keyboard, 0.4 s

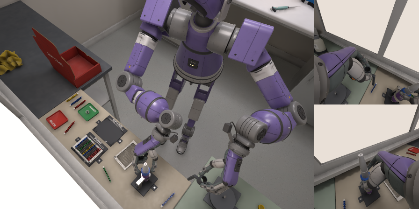R -16 768 202, 6 77 -63, -100 0 -9, 25, tips 15 19 124, 15 75 126, 7 43 73, -10 40 66. L 180 659 145, -65 75 -7, -10 0 99, 21, tips 15 -29 124, 21 -65 125, 4 -65 125, -12 -60 122. Base. Camera 1737, 3 83 55, 100 -4 0

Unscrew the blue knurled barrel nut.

R> d2 r1 w1 e27 x9 thumb 0 6 0 index 0 -7 0 middle 0 0 1 L> x15
